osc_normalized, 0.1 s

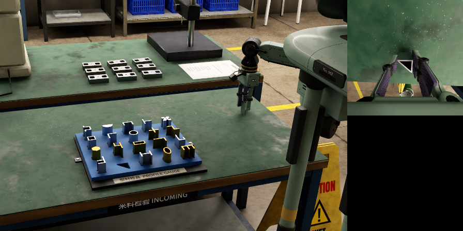R 713 -17 34, 0 0 -100, 100 6 0, 33. Base. Camera -870 901 851, 84 -32 -44, -34 -94 4

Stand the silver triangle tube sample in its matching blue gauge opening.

[-0.004, 0.009, 0.011, -0.003, 0.001, -0.007, 0.61, 0.000, 0.000, 0.000]
